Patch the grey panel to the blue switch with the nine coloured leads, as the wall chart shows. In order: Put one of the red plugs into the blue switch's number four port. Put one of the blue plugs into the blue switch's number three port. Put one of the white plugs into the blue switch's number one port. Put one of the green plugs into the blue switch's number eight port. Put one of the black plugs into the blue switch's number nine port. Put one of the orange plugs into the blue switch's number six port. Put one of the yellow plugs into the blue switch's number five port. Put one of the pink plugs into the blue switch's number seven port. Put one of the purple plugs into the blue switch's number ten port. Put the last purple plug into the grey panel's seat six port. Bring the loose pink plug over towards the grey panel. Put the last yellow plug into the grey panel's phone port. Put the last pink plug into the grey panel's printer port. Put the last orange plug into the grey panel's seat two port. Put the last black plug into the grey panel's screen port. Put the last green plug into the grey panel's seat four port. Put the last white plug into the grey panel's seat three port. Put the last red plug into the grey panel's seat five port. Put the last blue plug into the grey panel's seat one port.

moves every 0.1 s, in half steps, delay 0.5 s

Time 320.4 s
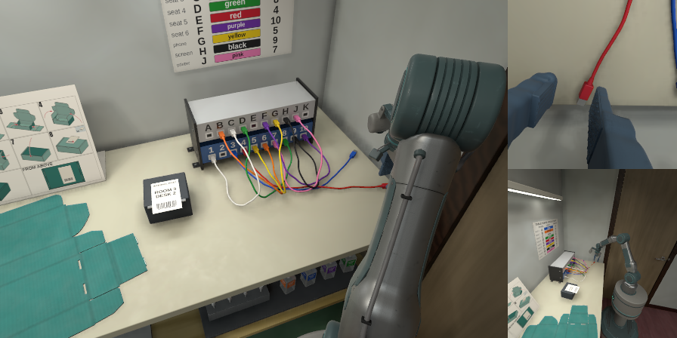C543 R590670426507598520483481597039e554557338

R501510504498500500500
R502524510494498499500
R504534515492496497500
R505536517492496497500
R504534511494498499500
R501530506496500499500
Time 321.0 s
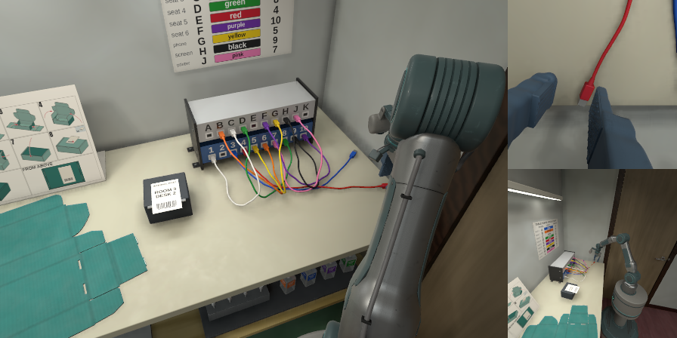C543 R590671426507598520483481597038e555557338

R500522500
R498516498
R501512492
R502508490
R502504490
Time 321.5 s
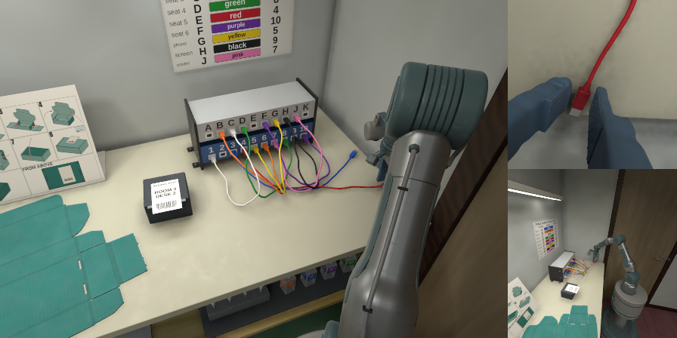C543 R591681430508599514481488597024e557563347

R502504490500500500490
hold
hold
hold
R499504494498498500493
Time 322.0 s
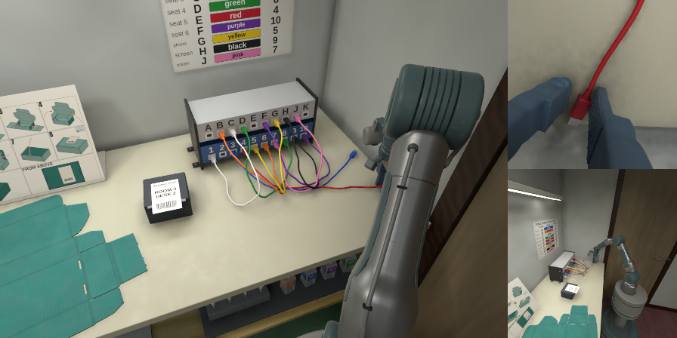C543 R591684430508599514481487597024e558565349

R499504494498500500493
R499504494498500500494
R499504494498500500494
R501502494498500500494
R501488494
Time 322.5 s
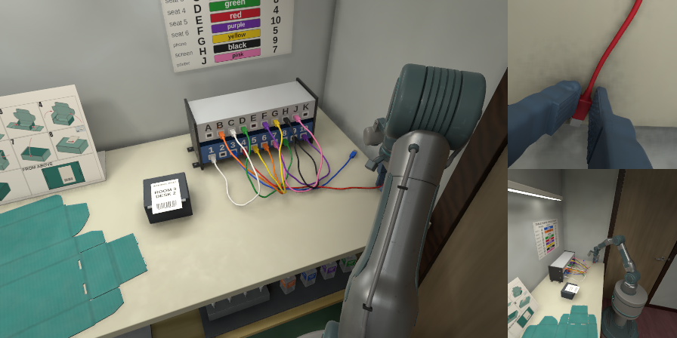C543 R591684430508599515481487597013e558565348

R499470494
R499456496
R498456498
R498472498
hold
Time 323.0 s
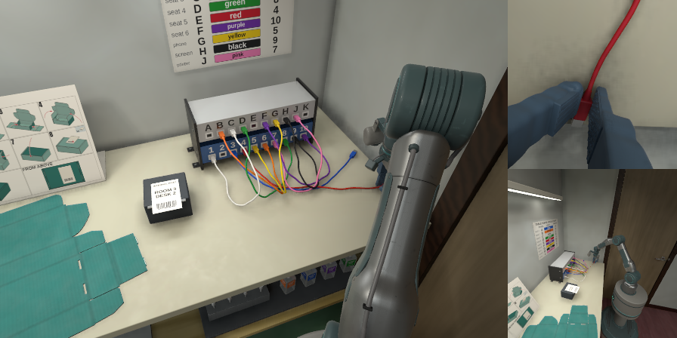C543 R591684429508599514481488597012e558565348

hold
hold
hold
hold
R498496500
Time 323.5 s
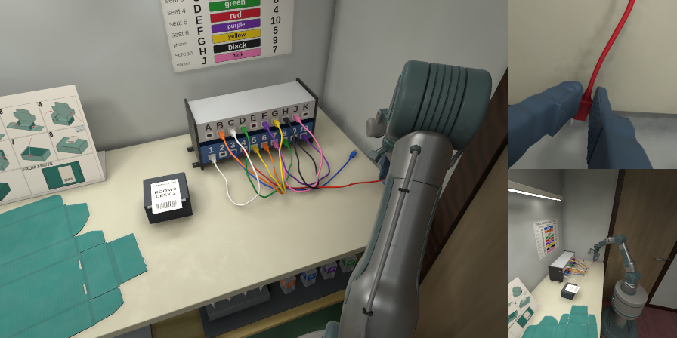C543 R591676429508599514481488598012e557562345

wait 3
R498480489500498498500
R496462479500496498500
R482444456502490500500
R468444435500482502500
R450456420500472500500
R438476414500466500500
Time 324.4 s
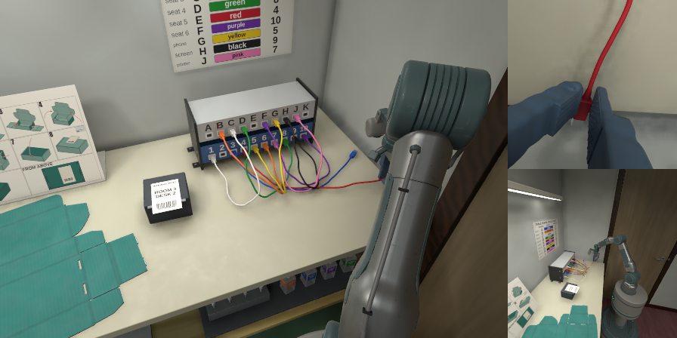C543 R591676429508599514481488598012e557562345

R427490414500464500500
R423496418499464502500
R414494424499464502500
R410490432499462502500
R402486441499462502500
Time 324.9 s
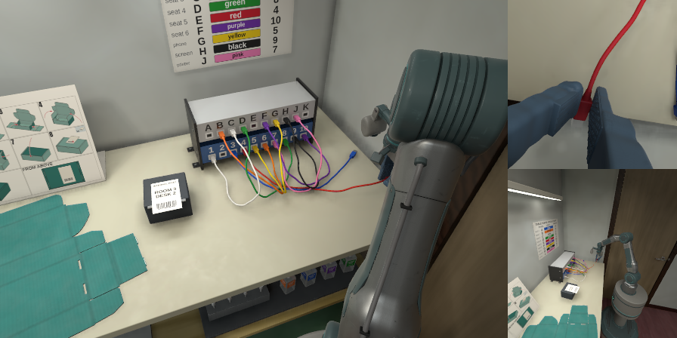C543 R585665417506599516468487594012e551552331

R398484453500462503500
R394480469500462503500
R395476486499462504500
R403474510498462504500
R413472534500462503500
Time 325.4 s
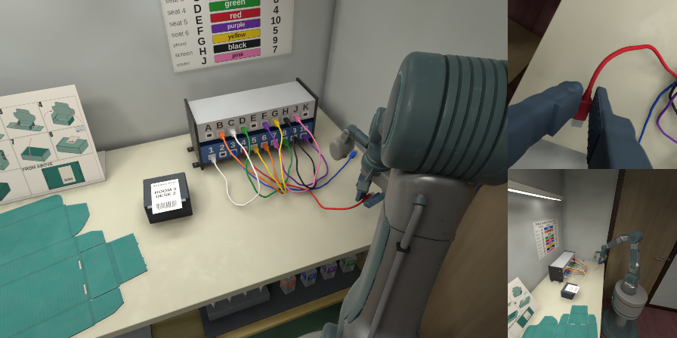C543 R562663395500598518436487576012e541545311

R422472556499462503500
R429472574500462504500
R437472587500462504500
R441472592501462502500
R445472592503464501500
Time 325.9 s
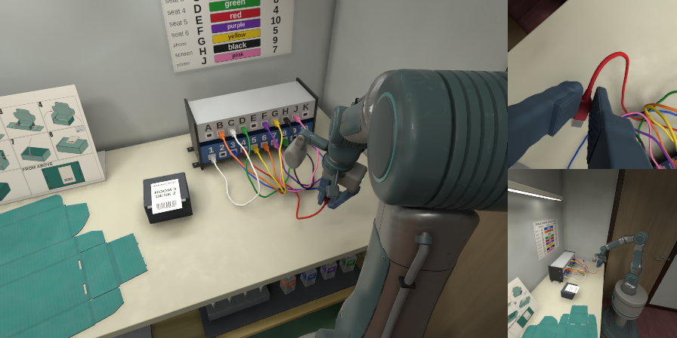C543 R538658390494598517416486553012e535543300

R446472593503464503500
R446472592503464504500
R445474592500464502500
R445484592500464502500
R449498588502464502500
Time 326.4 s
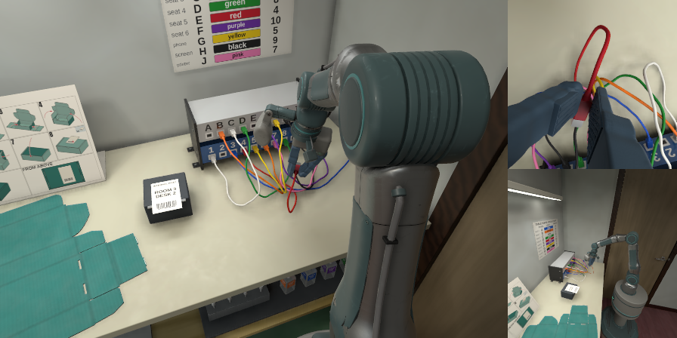C543 R519651412487598512403485518012e533546316

R457514578502468502500
R464522565502472502500
R472526551501478502500
R481526538502484501500
R486518529502490501500
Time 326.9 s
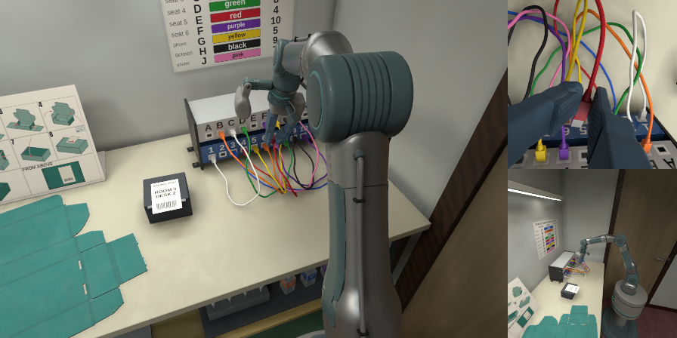C543 R504645437482598507403484485012e528555339

R490510522
R496504511
R499500502
hold
hold
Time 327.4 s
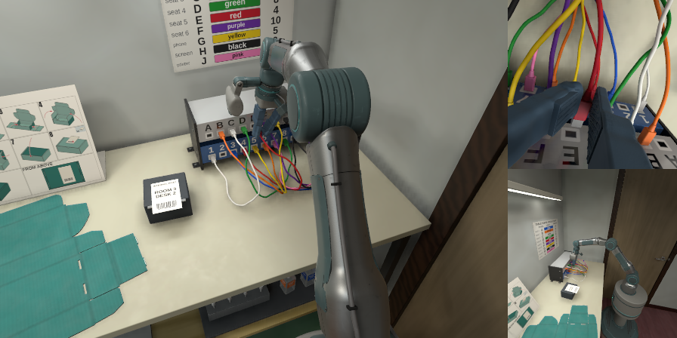C543 R497651451480598503408483465012e524569357

hold
hold
R501498498
R503498499
hold
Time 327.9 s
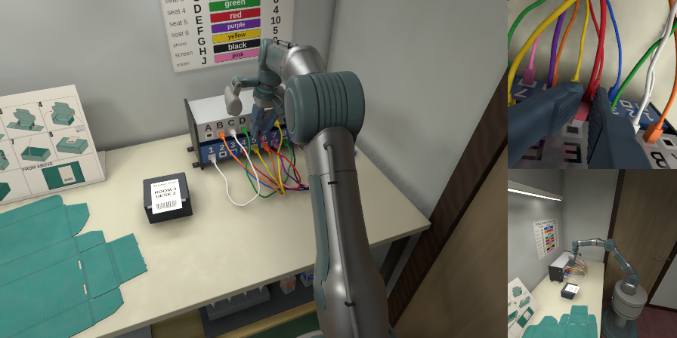C543 R495653454480598503409483463012e523572360

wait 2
R497496501499498504500
R498496506497498507500
R497496507496498505500
R497498507
R495498507
R496498505
R499498504
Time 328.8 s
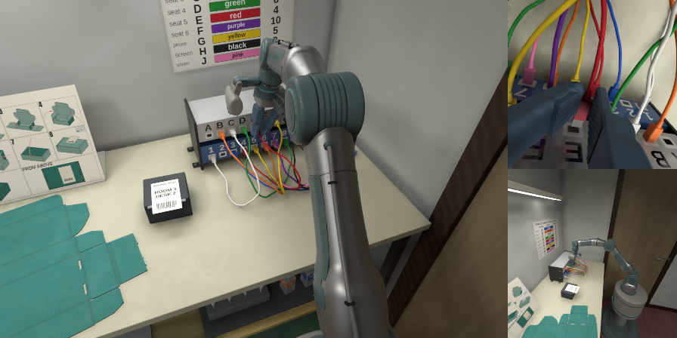C543 R495653455478598502409481463012e523572360

R499498502502500501500
hold
hold
R496498509
R493498517502500501500
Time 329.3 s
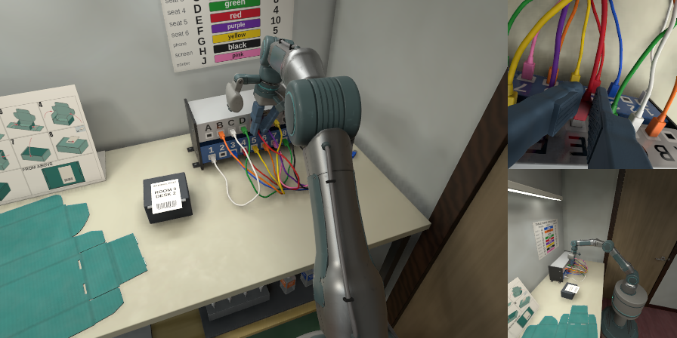C543 R495653457477597500410479463012e523575364

R491500524504500501500
R491500524
R491500524
hold
R495502513
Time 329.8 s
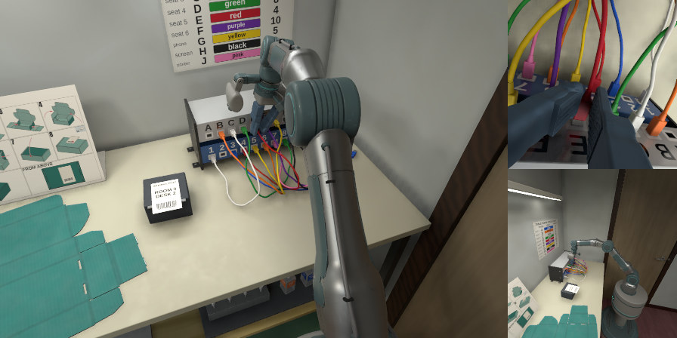C543 R495653458477597500410479463012e523576364

R498500506
R500500500
R500500496500500500500
R500498494
hold
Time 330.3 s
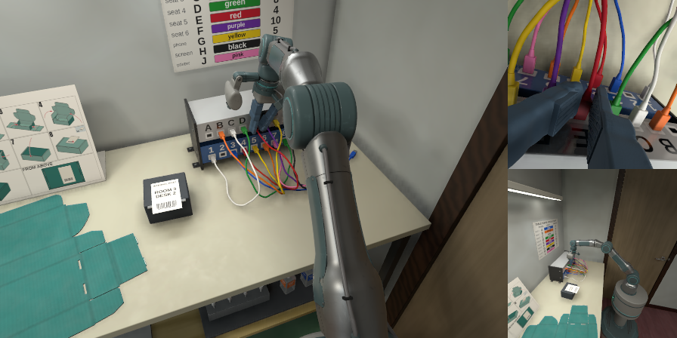C543 R494653459477597500410479463012e523579367

hold
R500498496500500500510
R500498496500500500503
R500490494
R500476494
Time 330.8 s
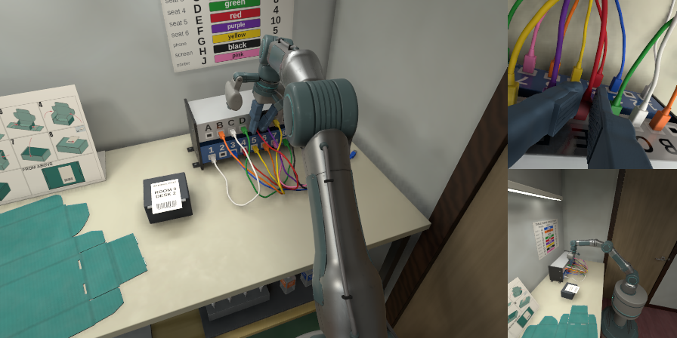C543 R494653459477597501410479463012e523577365

R511464487501504498500
R532458474501512498500
R554464459501520496523
R573476449501530496500
R585486453502536494500
R595490465501538494500
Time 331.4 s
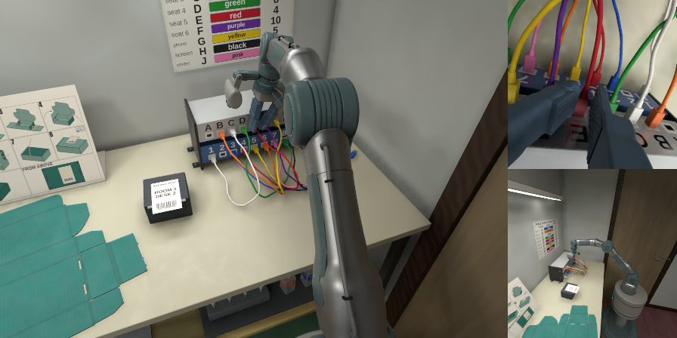C543 R494650459477597501410479463015e523576365

R600494484499538494500
R606496502499538494500
R608496518500538492500
R609498525500538492500
R608498530499536492500
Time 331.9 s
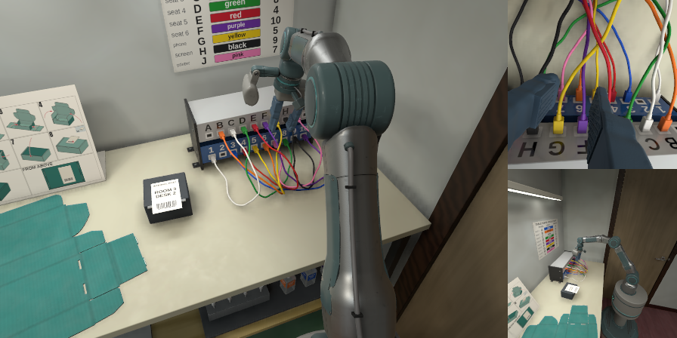C543 R512644448481598508403483486038e529563351

R609498530499536492500
R609502530498538492500
R607512530500538494500
R597534525500532494500
R579562521499526494500
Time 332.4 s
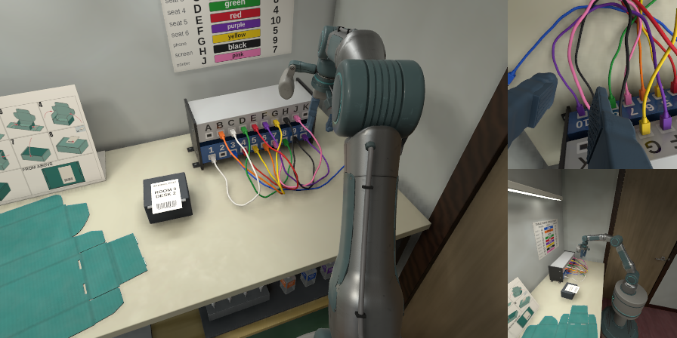C543 R540643451490599512403488520038e538562350

R553584514500518496500
R526596507501510497500
R507584500
R501562497
R501534497
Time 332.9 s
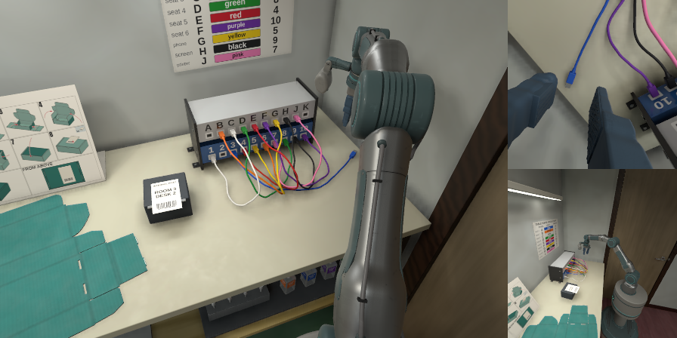C543 R568649460499599512414493550038e548571359

hold
hold
hold
R496496498500502500500
hold
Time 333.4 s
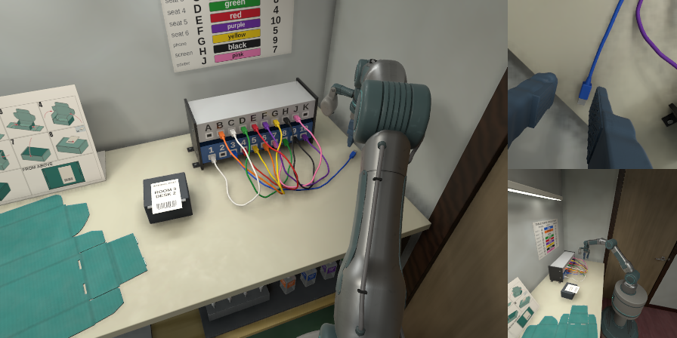C543 R573670461502599512417495556038e552578365

R499498498500500500500
R500506500501500502483
R500522507503500505500
R499536513505500507500
R498542514505502507500
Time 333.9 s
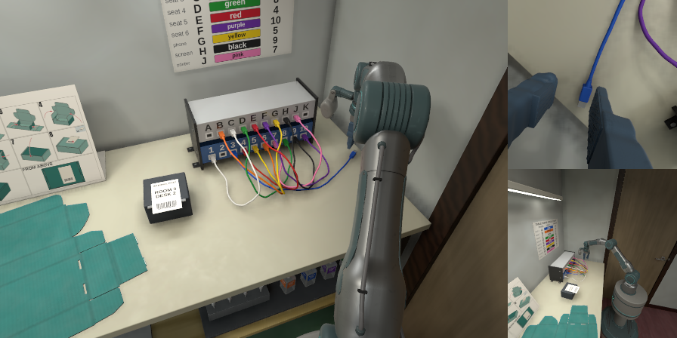C543 R573671461502599512418495556038e552578365

R498540511505502507500
R498532504
R500524500
R500516497
R502510496
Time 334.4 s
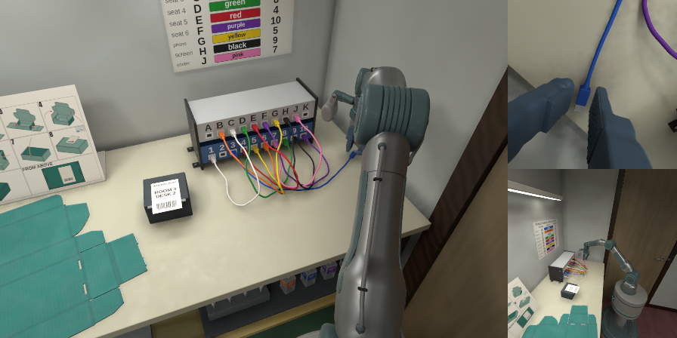C543 R573677464498599514418491556021e553581367

hold
hold
R501504494500500500492
hold
hold
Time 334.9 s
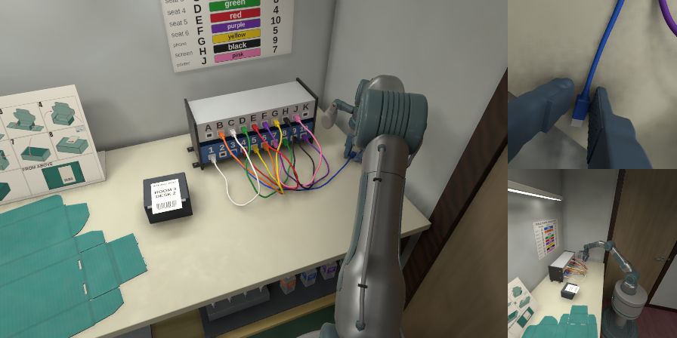C543 R573684465496599515419488557021e555585369

hold
R501504494499500498493
R501504494499500498493
R501504494499500498494
hold
R502502496
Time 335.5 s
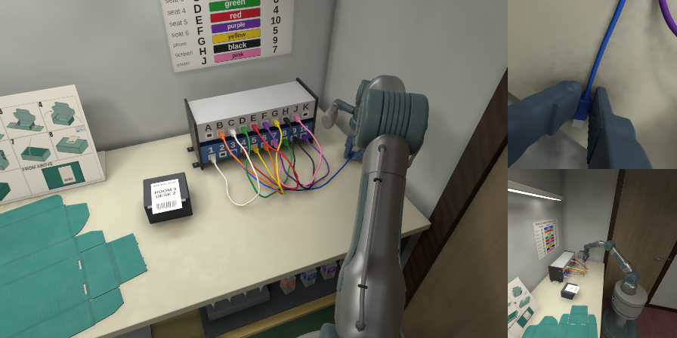C543 R573684465495599516419487557014e555585369

R502488496
R501470494
R498454497
R498454497
R499472498
hold
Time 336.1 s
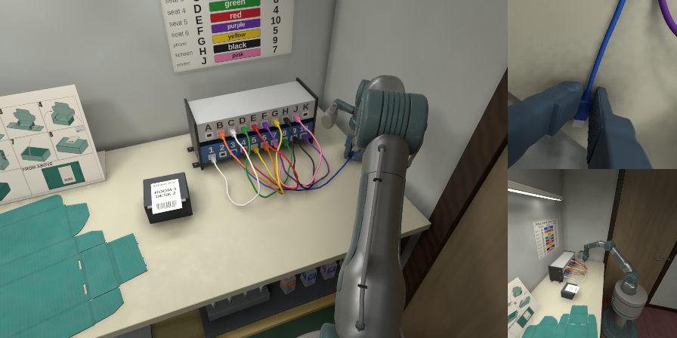C543 R574684465495599515419487557012e555585369

hold
hold
hold
R498496497
hold
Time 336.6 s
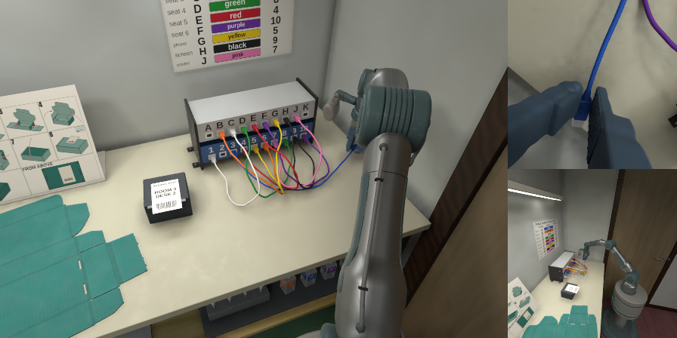C543 R574676465496599515419488557012e554582367

R496496498
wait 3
R502496479502504499500
R505492455502508499500
R509486424500516500500
R513486402500522500500
R511486390500522500500
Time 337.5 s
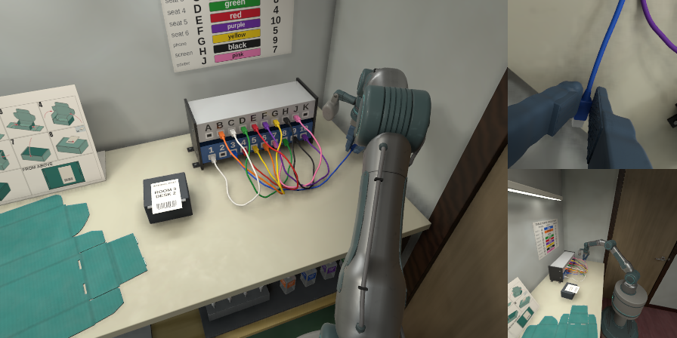C543 R573676465496599515419488557012e554582367

R502486385499518501500
R493488384497516500500
R485488386497512500500
R472490388
R462492392
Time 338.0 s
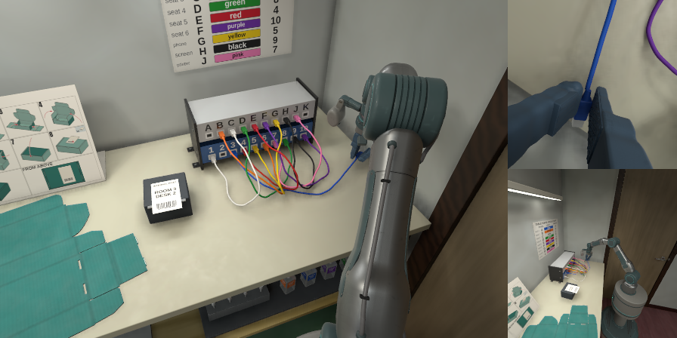C543 R576675451498599517425487565012e554570357

R449494397498496499500
R438494401498492499500
R428496407499486501500
R423498413499482501500
R415498421499476501500
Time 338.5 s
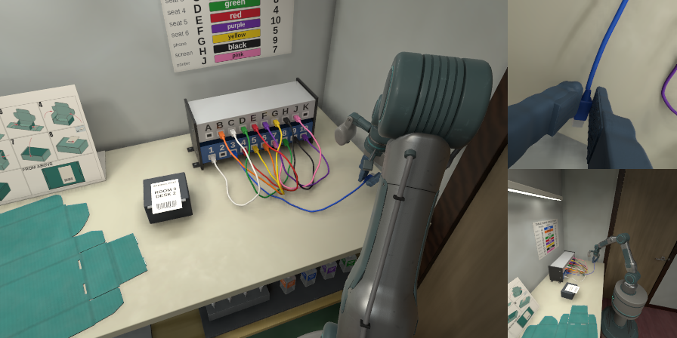C543 R573672421500599517434487574012e549555335

R411496425500472503500
R405496431500468503500
R401498438500464503500
R398498449501462504500
R399496456501460506500
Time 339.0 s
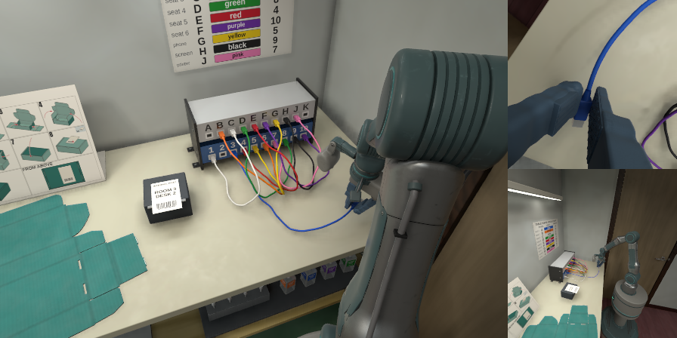C543 R557672396499599517427487568012e541546315

R399496464500460504500
R398494470500460504500
R397492476500458506500
R398488484500458506500
R397486493499460506500
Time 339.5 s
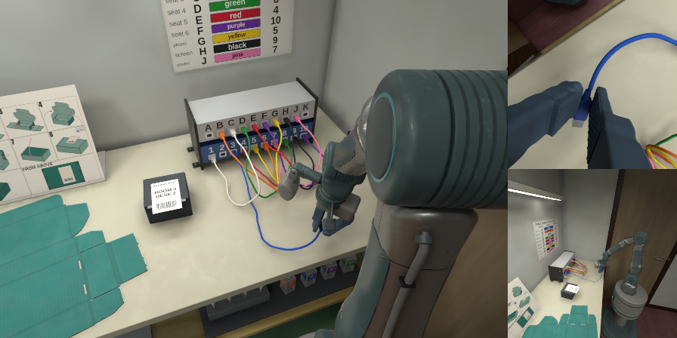C543 R532672378493598516411487544012e534542299

R395484500501460506500
R394480508500460506500
R395476521500460506500
R403468544499466506500
R417460567499472504500
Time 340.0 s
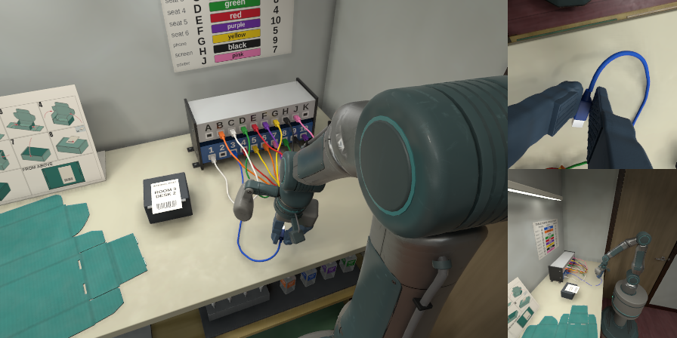C543 R506671371485598513402484509012e532542295

R435456584499480504500
R453454595499488504500
R469452599501494503500
R478450602
R482452602
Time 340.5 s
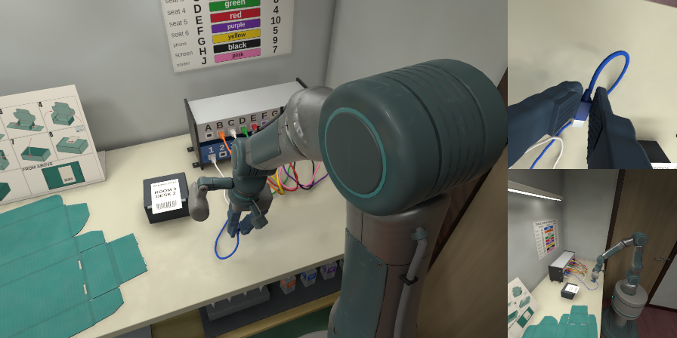C543 R480666375479598507405481476012e526543304

R483456602
R487462605
R490472607
R494494604
R496514596
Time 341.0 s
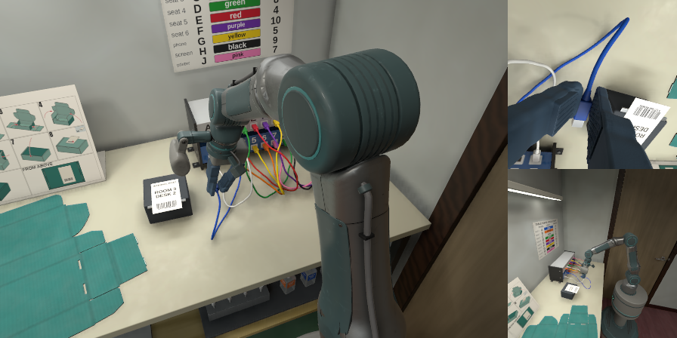C543 R468654400477597503408479466012e519548321

R491528575
R488530553
R488522534
R491510525
R496504511
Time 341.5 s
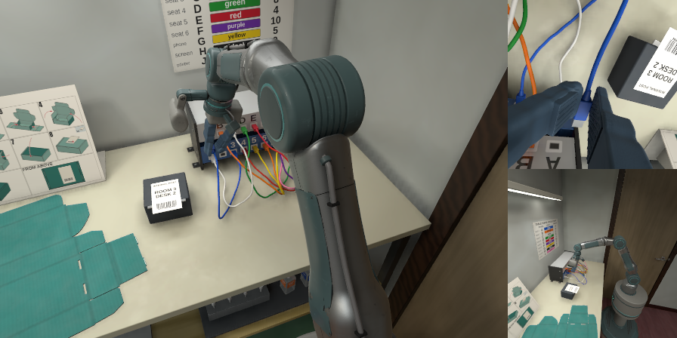C543 R464646428477597503408479466012e513558341

R501500503
hold
hold
hold
hold
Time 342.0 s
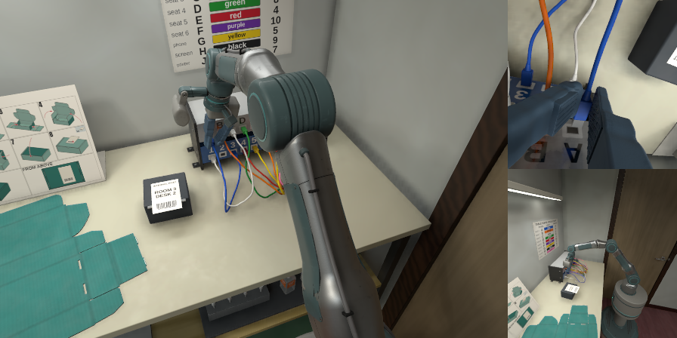C543 R462653442477597504408480466012e510568353

hold
R503498499
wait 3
R502496501499498504500
R501496504498498506500
R500496506
R498496506501500503500
R498496506
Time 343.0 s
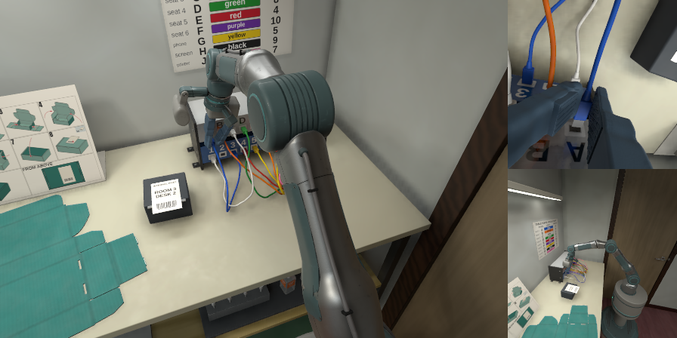C543 R462653443477597504408479466012e510569353

R498498506
R499498504
hold
hold
R499500510
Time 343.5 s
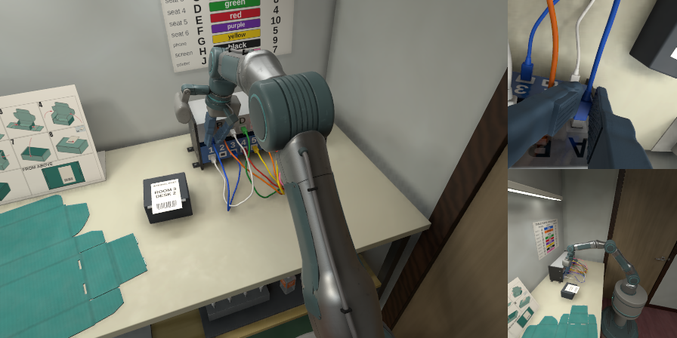C543 R461653444474596503409477465012e510570355

R495500520502500501500
R493500525
R493502525504502501500
R493502525
R497502516
R498502512504500501500
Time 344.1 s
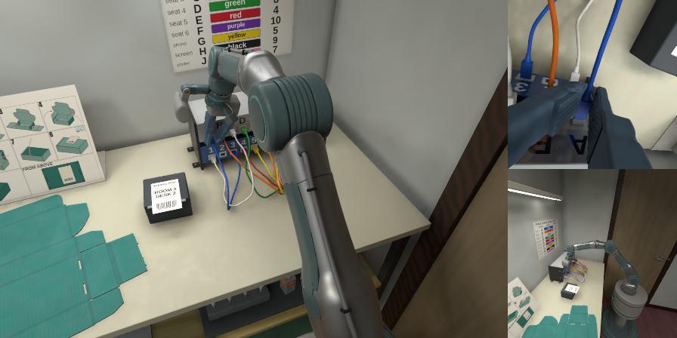C543 R461653445474596503409477465012e510571356

R500500506
R502500501502500501500
R503500497500500500500
R503500497
hold
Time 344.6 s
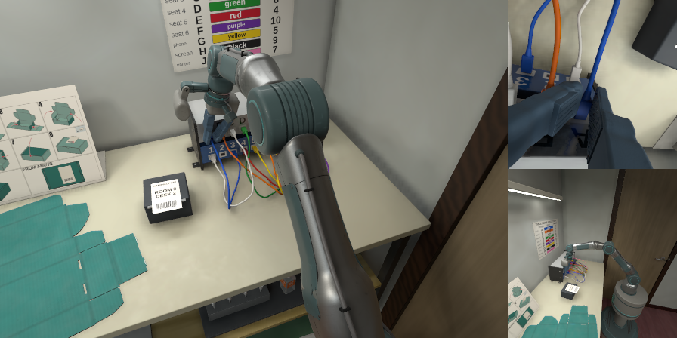C543 R460653447474596503409476465012e509574359

R503500497
hold
R503500497498500499510
R501500496498500499503
R501498496
